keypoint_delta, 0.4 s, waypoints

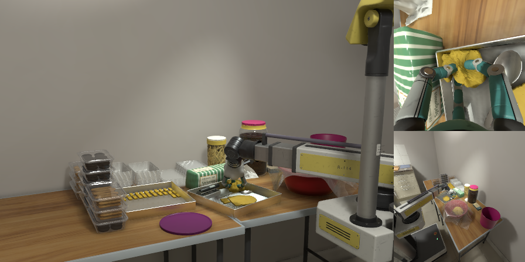R 158 587 1795, 3 81 58, -3 58 -81, 18, tips 0 -13 145, 21 7 144, -15 5 145. Camera 614, 0 19 98, 100 1 0

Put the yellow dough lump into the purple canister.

R500495494499492508500490518t500501500i498504501m503502500
